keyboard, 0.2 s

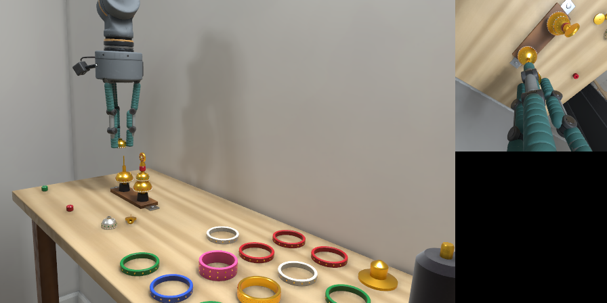R -239 181 884, 0 100 0, 61 0 -79, 26. Base. Camera 309, 1 22 98, 100 -4 0

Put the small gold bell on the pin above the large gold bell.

> d5 f2 x9
